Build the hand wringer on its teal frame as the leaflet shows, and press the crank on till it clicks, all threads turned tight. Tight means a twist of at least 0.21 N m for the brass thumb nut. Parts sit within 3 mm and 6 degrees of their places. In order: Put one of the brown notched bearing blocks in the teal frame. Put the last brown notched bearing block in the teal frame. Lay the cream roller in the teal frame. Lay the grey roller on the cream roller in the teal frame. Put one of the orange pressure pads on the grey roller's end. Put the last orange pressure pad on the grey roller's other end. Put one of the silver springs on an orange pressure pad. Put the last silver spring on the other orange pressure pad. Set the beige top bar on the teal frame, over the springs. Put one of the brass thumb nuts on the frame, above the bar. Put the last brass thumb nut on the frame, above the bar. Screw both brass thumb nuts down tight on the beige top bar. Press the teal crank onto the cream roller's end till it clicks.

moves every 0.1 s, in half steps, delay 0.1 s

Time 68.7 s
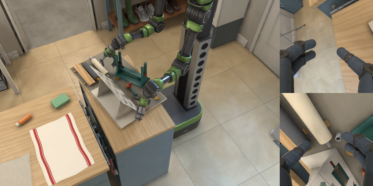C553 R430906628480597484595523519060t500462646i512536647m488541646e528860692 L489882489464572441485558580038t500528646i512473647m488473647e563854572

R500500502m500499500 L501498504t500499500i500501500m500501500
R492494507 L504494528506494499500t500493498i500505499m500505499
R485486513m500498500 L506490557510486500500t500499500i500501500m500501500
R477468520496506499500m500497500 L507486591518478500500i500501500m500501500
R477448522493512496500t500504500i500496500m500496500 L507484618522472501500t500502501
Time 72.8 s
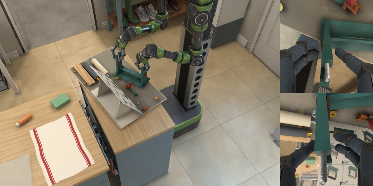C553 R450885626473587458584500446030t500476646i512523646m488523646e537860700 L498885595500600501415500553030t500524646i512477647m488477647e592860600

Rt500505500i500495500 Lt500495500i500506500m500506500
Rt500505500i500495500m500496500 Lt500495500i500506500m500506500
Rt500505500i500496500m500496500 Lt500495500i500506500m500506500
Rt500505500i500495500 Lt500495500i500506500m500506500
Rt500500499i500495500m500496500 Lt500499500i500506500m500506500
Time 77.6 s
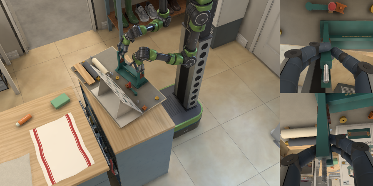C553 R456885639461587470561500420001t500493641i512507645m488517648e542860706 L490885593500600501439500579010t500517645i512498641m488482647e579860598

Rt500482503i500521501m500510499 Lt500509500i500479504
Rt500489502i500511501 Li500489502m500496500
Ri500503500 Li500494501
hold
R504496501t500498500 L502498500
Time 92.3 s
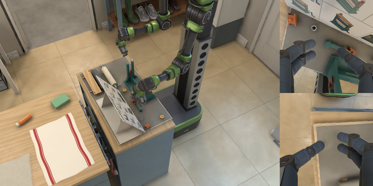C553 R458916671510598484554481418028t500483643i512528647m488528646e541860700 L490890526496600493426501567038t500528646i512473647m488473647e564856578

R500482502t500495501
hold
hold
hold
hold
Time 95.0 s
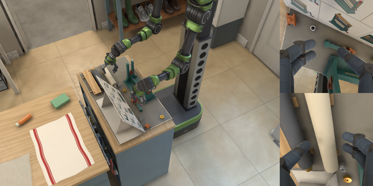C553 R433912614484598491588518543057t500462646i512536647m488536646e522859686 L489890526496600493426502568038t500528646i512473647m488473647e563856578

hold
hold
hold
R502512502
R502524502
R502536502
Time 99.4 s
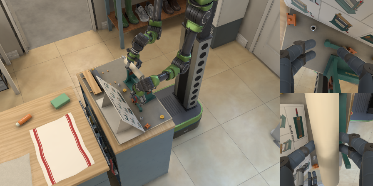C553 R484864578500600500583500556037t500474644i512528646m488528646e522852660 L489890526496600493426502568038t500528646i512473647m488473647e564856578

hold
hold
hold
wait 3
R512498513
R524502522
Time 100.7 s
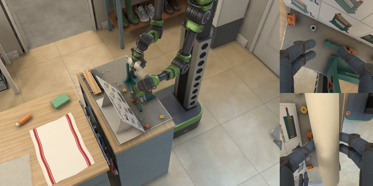C553 R491868582500600500582500557037t500474644i512528646m488528646e525854664 L489890526496600493426502568038t500528646i512473647m488473647e564856578

R503566505
R501576504t500529488i500473491m500474491
R501586504500498500500
R501592504
R501594504
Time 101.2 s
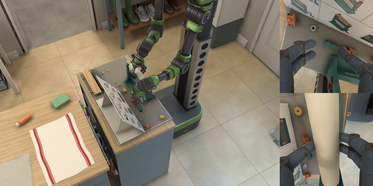C553 R491884583501600500582499557037t500474644i512528646m488528646e527856671 L489890526496600493426502568038t500528646i512473647m488473647e563856578

R501586504
R501572504
R502554502
R503536503
R502520502
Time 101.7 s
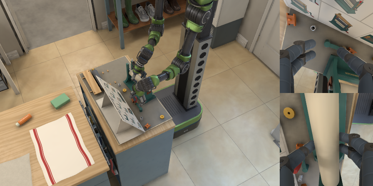C553 R491900583501600500582499557037t500474644i512528646m488528646e528858675 L489890526496600493426502568038t500528646i512473647m488473647e564856578

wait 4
R502498502t500515495i500486496m500487496
Rt500501500i500499500m500499500
Rt500499500i500501500m500501500
Rt500498500i500503500m500503500
Rt500497500i500503500m500503500
Rt500494500i500505500m500505500
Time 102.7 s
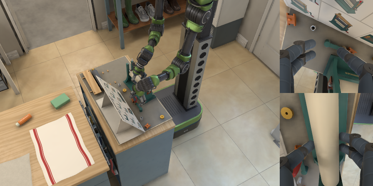C553 R491902583501600500582499557042t500471645i512530647m488530646e528858675 L489890526496600493426502568038t500528646i512473647m488473647e563856578

R501498504
hold
Rt500498501
hold
R502486502
R500464502
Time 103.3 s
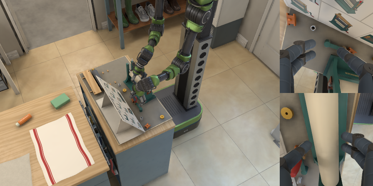C553 R491902583501600500582499557053t500464646i512535647m488535646e528858676 L489890526496600493426502568038t500528646i512473647m488473647e563856578

R487442501500502502500
R467430499499502506500
R439438499496504507500t500498500i500502500m500502500
R406458500496506511500
R379484501493506513500i500502500
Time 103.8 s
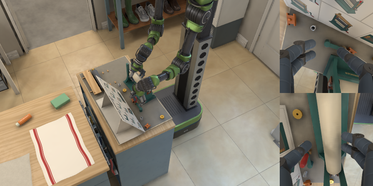C553 R487892582498600499583502556054t500464646i512535647m488535646e527857673 L489890526496600493426502568038t500528646i512473647m488473647e563856578

R362504505492508517500
R358520514490506518500
R358530525490506518500
R361540538490504520500
R367544549488504520500
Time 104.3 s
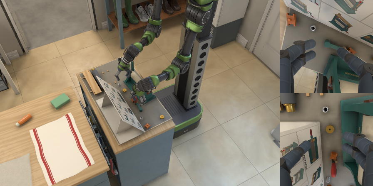C553 R459893583488599494584513552057t500462646i512537647m488536646e521856671 L489890526496600493426502568038t500528646i512473647m488473647e563856578

R371548558487504522500
R375550567487504522500
R378554572485504521500
R382556573485502521500
R393554569486502519500
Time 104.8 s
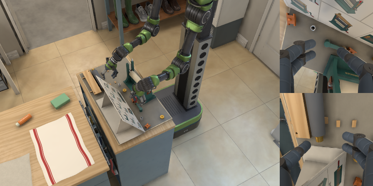C553 R432902594474596487583529548057t500462646i512537647m488536646e517856676 L489890526496600493426502568038t500528646i512473647m488473647e564856578

R411548561488500518500
R437536546491500514500
R465520527
hold
hold
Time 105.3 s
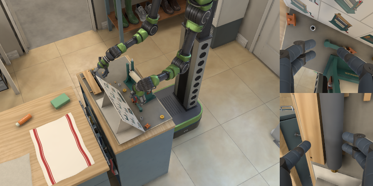C553 R414912605464591479579542545057t500462646i512537647m488536646e514857680 L489890527496600493426502568038t500528646i512473647m488473647e564856578

hold
hold
R502512502500502500500
R501524504
R501538504
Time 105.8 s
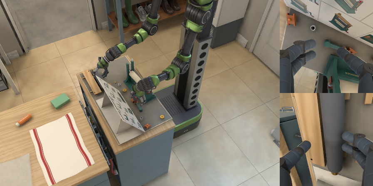C553 R413913605463591480579542544057t500462646i512537647m488536646e514857680 L489890526496600493426502568038t500528646i512473647m488473647e564856578

R501544504
R502542502
R502534502
R502522502
hold
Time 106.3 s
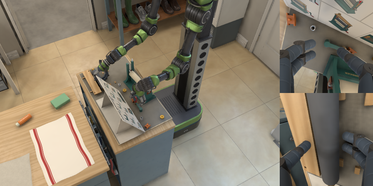C553 R413921606463591480579542544057t500462646i512537647m488536646e512856679 L489890526496600493426502568038t500528646i512473647m488473647e564856578

hold
Rt500504499i500496500m500496500
Rt500505500i500495501m500495501
Rt500505500
Rt500505500i500495500m500495500
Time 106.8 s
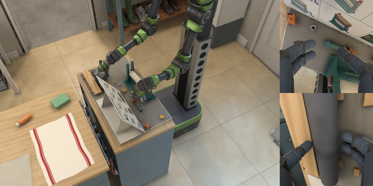C553 R414922606463591480580542544049t500466645i512533646m488532647e512856679 L489890527496600493426502568038t500528646i512473647m488473647e563856578

Rt500505500i500495500m500495500
Rt500505500i500495500m500495500
R502498502t500499500i500495500m500495500
Rt500506499i500496499m500495499
Rt500519494i500487496m500487496
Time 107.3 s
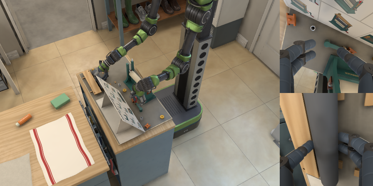C553 R414922606463591480579542544041t500469646i512528647m488528647e512856679 L489890526496600493426502568038t500528646i512473647m488473647e564856578

Rt500531488i500479493m500479493
R502494502t500532486i500476491m500476491
R502480502i500475491m500474491
R506462501500500498500
R518436502501500496500t500530488
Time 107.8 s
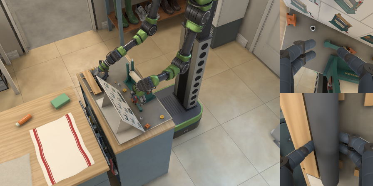C553 R414921606464591480580542544037t500473644i512527646m488527647e512856679 L489890526496600493426502568038t500528646i512473647m488473647e564856578

R535414501501500494500i500474491
R557398500504498493500
R575392496504496489500
R587390484507496485500
R594394473510496484500
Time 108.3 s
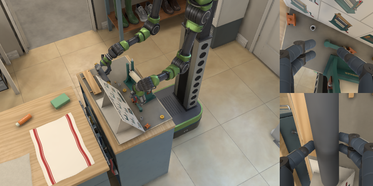C553 R423904606469593482581536546037t500473644i512527646m488527647e518858682 L489890527496600493426502568038t500528646i512473647m488473647e564856578

R597400459510498482500
R599406448510498482500
R599410439510498482500
R602414436512498482500
R606418435512498482500
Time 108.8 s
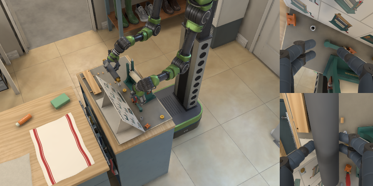C553 R443885596481597488584523549037t500473644i512527646m488527647e520858679 L489890526496600493426502568038t500528646i512473647m488473647e564856578

R611424438512496484500
R617428443512496484500
R619432450510494484500
R622438457510494484500
R621444462509494486500
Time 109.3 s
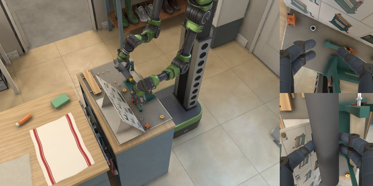C553 R466871584492600496584509553037t500473644i512527646m488527647e519854668 L489890526496600493426502568038t500528646i512473647m488473647e564856578

R609450470507494487500
R589460478506494489500
R558474488
hold
hold
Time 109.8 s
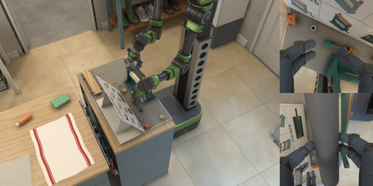C553 R485864579499600500582500557037t500473644i512527646m488527647e522852660 L489890526496600493426502568038t500528646i512473647m488473647e564856578

hold
hold
R514496511
R526500520503500503500
R535510528505500503500
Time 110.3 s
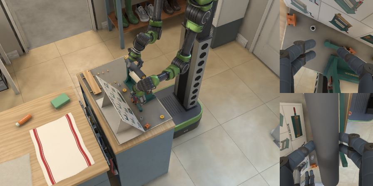C553 R486863579500600500582500557037t500473644i512527646m488527647e522852660 L489890526496600493426502568038t500528646i512473647m488473647e564856578

R535520528507498506500
R526532522507498504500
R516538512505500503500
R507538506
R503532503502500502500
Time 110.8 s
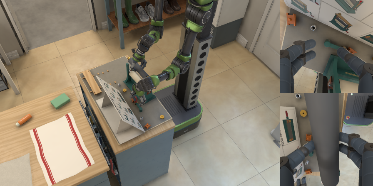C553 R491870583497600505582500557037t500473644i512527646m488527647e526854664 L489890526496600493426502568038t500528646i512473647m488473647e564856578

R502524500
R504518501500500500500t500529489m500473490
R504520501497500497500
R503528503495500497500
R501540504493500496500
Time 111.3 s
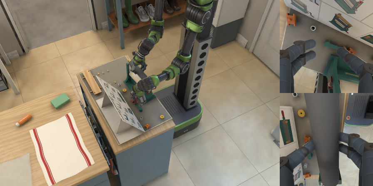C553 R492876582497600505582499557037t500473644i512527646m488527647e527855666 L489890526496600493426502568038t500528646i512473647m488473647e564856578

R499550506493500496500
R499556504493500496500
R501556504495500497500
R502548502
R501536504
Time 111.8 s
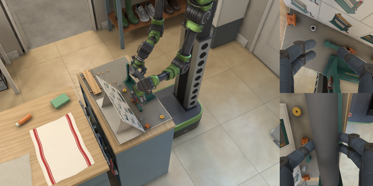C553 R491887583500600500582500557037t500473644i512527647m488527647e527857672 L489890526496600493426502568038t500528646i512473647m488473647e564856578

R501520504
hold
R501500504
hold
hold
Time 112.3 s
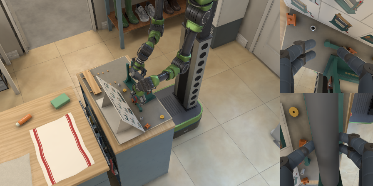C553 R491891583500600500582500557037t500473644i512527646m488527647e528857674 L489890526496600493426502568038t500528646i512473647m488473647e564856578

hold
R502498502t500515496i500486496m500486496
Rt500499500i500499500m500499500
Rt500499500i500501500m500502500
Rt500498500i500503500m500503500
Rt500498500i500504500m500504500
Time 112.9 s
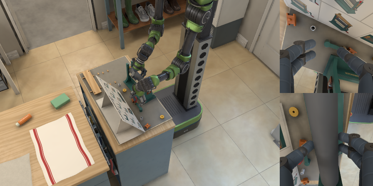C553 R491891583500600500582500557042t500470645i512529647m488529647e528857674 L489890526496600493426502568038t500528646i512473647m488473647e563856578

Rt500494500i500506500m500506500
Rt500495500
hold
Ri500501500m500501500
Rt500499501
R502486502 L509508496
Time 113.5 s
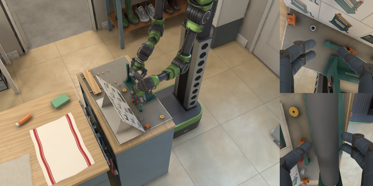C553 R491891583500600500582500557053t500465645i512535647m488535647e528857674 L489890526496600493426502568038t500528646i512473647m488473647e563856578

R500464502 L523524480
R490444490500502498500 L539548461502502498500
R477434473499508496500 L557568445
R458454448498514491500t500505500i500495500m500495500 L568584433502504498500
R441490424497520487500 L573592426
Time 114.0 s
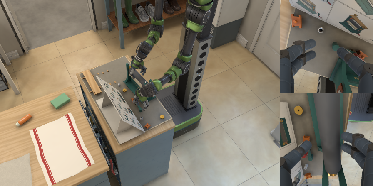C553 R489883580502600500583499555053t500464646i512535647m488535647e526856670 L496899520497600495427501568038t500528646i512473647m488473647e565856577

R437534411495524485500t500505500i500495500m500495500 L570586429502504498500
R442572408491526484500t500502500i500499500m500499500 L562574442
R460602418489528485500t500510497i500493498m500493498 L546552459
R482624433486528487500t500503500i500497500m500497500
R503626449488526491500t500511497i500491498m500491498
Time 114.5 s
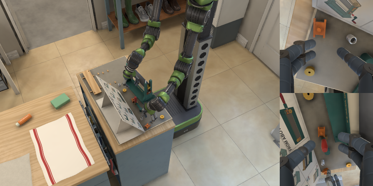C553 R478894562512599495591491540037t500473645i512527646m488527646e518848654 L508915507497600497428500570038t500528646i512473647m488473647e567855571

R514614464489522494500t500498501i500500501m500500501 L504500501
R517584477491516496500
R513548488 L502498502
Ri500502500m500502500
hold
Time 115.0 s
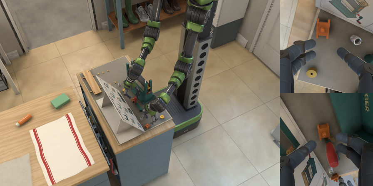C553 R480912555515598487595489529036t500473645i512526647m488526647e517845649 L509915506497600496428501570038t500528646i512473647m488473647e567855570

Rt500499500
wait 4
L499498504
hold
hold
R502512502
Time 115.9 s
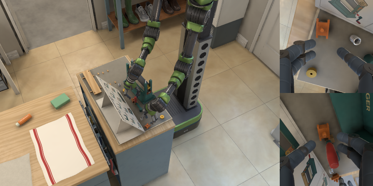C553 R480913555515598487595489529038t500472645i512527647m488527647e517845649 L509915506497600496428501570038t500528646i512473647m488473647e567855571

R500524502500498500500
R500538502
R499544504
R501542504498498500500
R501534504t500504500i500496500m500496500
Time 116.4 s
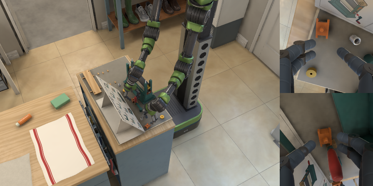C553 R480919555515598487595489530038t500472645i512527647m488527647e517844647 L509915506497600496428501570038t500528646i512473647m488473647e567855571

R501520504t500505500i500495500m500495500
Rt500505500i500495500m500495500
R502502502t500505500i500495500m500495500
R502500502t500505500i500495500m500495500
Rt500505500i500495500m500495500
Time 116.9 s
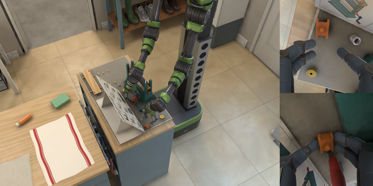C553 R480923555516598486595489530025t500478645i512521647m488521647e516844647 L509915506497600496428501570038t500528646i512473647m488473647e567855571

Rt500501500i500495500m500495500
Rt500502499i500498499m500498499
Rt500507497i500496498m500495498
Rt500512496i500494497m500493497
R499496504i500493497
R499480504500508500500m500492498
R496464507500518500500i500492498
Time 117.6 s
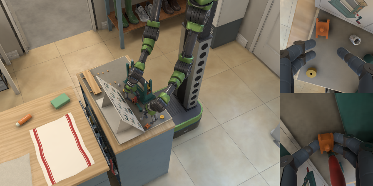C553 R480923555516598486595489530021t500481645i512519646m488519646e516844647 L509915506497600496428501570038t500528646i512473647m488473647e567855571

R490446516500532498500m500492497
R484438527501544496500
R474438533501558496500
R470446534501568496500
R469454528503576497500
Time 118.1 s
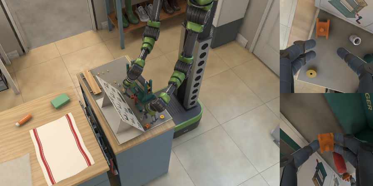C553 R478913558514598483599487508020t500481645i512519646m488519646e517846650 L509915506497600496428501570038t500528646i512473647m488473647e567855571

R474460517501580494500
R479466504501582496500
R485470495501584496500
R488472487500584498500
R492472482500584498500
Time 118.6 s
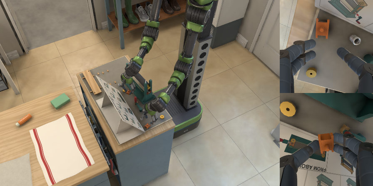C553 R472906561506597478587484453020t500481645i512519646m488519646e515843646 L509915506497600496428501570038t500528646i512473647m488473647e567855570

R494476478500582498500
R497476477499582496500
R501476476499584496500
R503476476498584498500
R507474477497584497500
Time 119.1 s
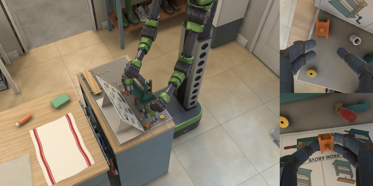C553 R471901556494597477545482413020t500481645i512519646m488519646e511832634 L509915506497600496428501570038t500528646i512473647m488473647e567855571

R511474478497584497500
R515472479495584497500
R516472481496584499500
R520470484496584499500
R521466486496584499500
